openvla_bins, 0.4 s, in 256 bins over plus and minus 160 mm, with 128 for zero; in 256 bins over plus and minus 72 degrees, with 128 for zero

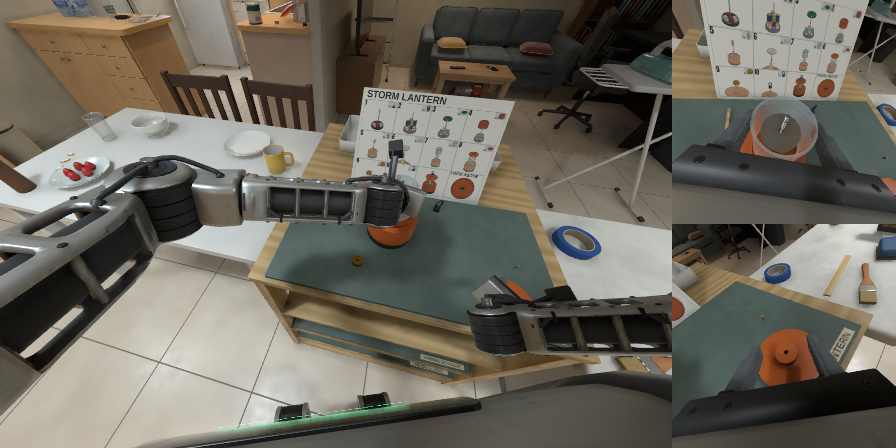R 387 154 477, 73 -1 69, 52 66 -54, 62. L 152 -81 524, 41 -24 88, 88 37 -30, 79. Base. Head -6 51. Camera 1332, 0 -63 -78

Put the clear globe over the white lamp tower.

128 128 128 128 128 128 144 128 129 129 128 128 128 160 128 128 128 128 128
